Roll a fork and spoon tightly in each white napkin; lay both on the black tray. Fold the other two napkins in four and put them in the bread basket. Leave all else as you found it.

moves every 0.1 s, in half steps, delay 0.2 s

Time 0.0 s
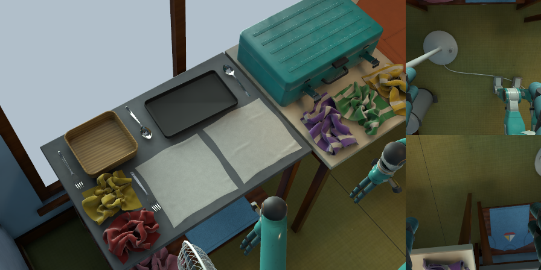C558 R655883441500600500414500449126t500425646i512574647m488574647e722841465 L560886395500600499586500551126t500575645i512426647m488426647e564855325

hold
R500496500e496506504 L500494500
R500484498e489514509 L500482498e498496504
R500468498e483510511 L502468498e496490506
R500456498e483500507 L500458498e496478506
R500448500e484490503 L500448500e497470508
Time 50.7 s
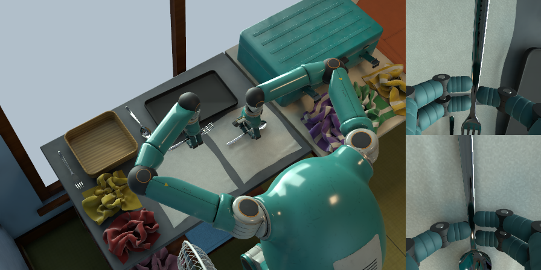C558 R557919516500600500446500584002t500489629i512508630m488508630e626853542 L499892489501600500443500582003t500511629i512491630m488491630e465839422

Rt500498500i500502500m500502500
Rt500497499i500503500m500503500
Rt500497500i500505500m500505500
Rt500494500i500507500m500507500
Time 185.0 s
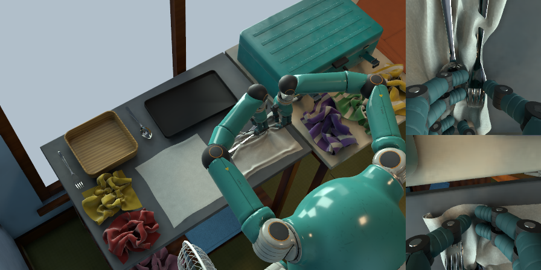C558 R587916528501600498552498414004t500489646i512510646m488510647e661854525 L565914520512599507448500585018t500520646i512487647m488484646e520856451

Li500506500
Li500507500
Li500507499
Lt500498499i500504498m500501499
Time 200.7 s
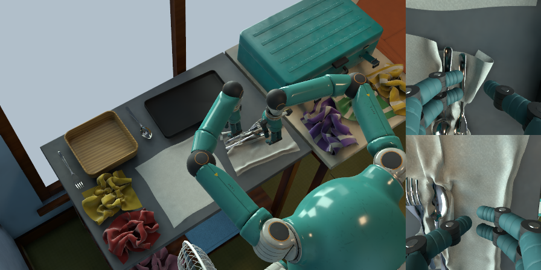C558 R573905501502600497552497415003t500490643i512511645m488510645e643851523 L536906510502600497449503586022t500520645i512480646m488481646e508850442

R488528471 L495526508
R493532483 L498530504
R498532494 L500530500
R500528498 L500524500
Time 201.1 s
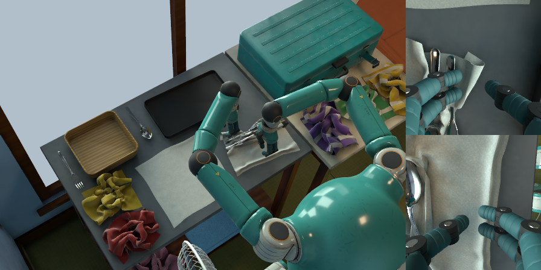C558 R570910492502600498552497415011t500486645i512514646m488513646e637853522 L534910513501600498448503586026t500522646i512479646m488479646e510852443

R500516500 L500514500
R500506500 L500506500
hold
hold
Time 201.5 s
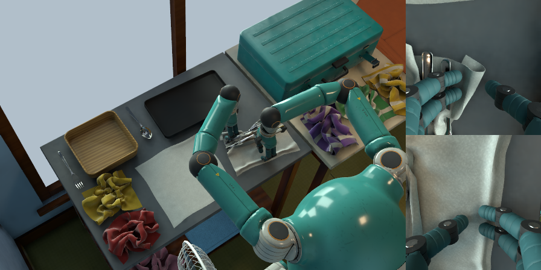C558 R569916492502600497552497415011t500485645i512514646m488514646e636856521 L534915513501600497449503586026t500522646i512479646m488479646e510854444

hold
R500502500 L500502500
R500506500 L500506500
R500508500 L500508500
R500508500 L500508500
L500506500
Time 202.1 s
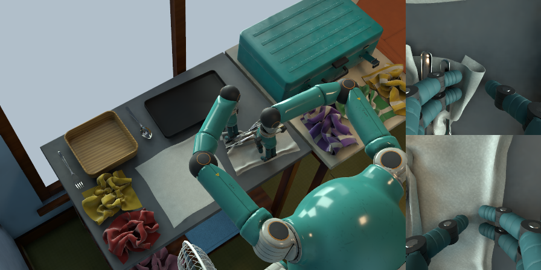C558 R569916492502600498552497415011t500486645i512514646m488514646e636856521 L534916513501600497449503586026t500522646i512479646m488479646e510855444

Rt500498501 L500508500
hold
Rt500497501
hold
Li500500501m500500501
hold
Rt500497502 Li500501501
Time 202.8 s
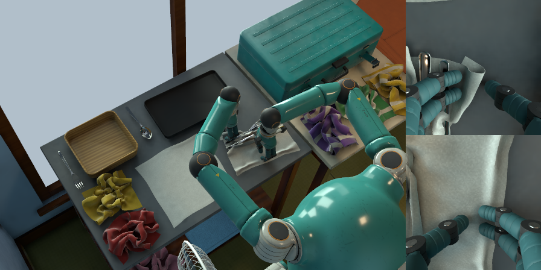C558 R569916492501600498552497415011t500486645i512514646m488514646e636857521 L534917513501600498448502586026t500522645i512479647m488479647e510855443

hold
Lt500496500i500504500m500504500
Rt500496502 Lt500495500i500506500m500505500
Lt500495500m500505500
Lt500495500i500505500m500505500
Lt500495500i500505500m500505500
Lt500495500i500505500m500505500
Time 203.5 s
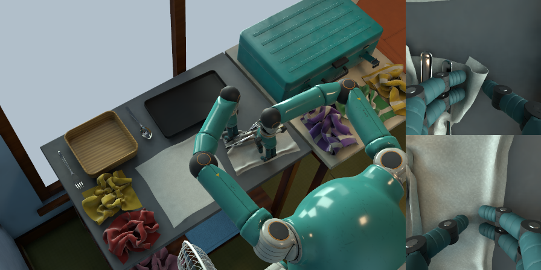C558 R569916492501600498552498415011t500486645i512514646m488514646e636856521 L535917513501600498448503586018t500518646i512484647m488484647e510855444

Lt500495500i500505500m500505500
Lt500495500i500505500m500505500
Rt500495501 Lt500495500i500505500m500505500
Lt500495500i500505500m500505500
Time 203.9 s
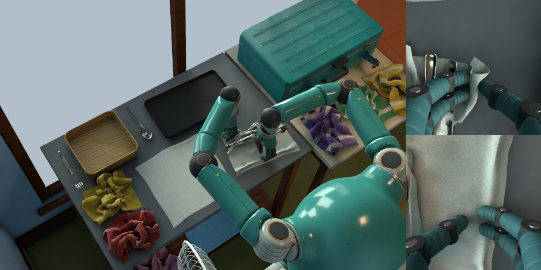C558 R569916492501600498552498415011t500486645i512514646m488514646e636856521 L535917513501600498448502586008t500514646i512489647m488489646e510855444

Rt500495502 Lt500494500i500505500m500505500
Lt500494500i500505500m500505500
Lt500494500i500505500m500505500
L498508500t500493500i500506500m500506500
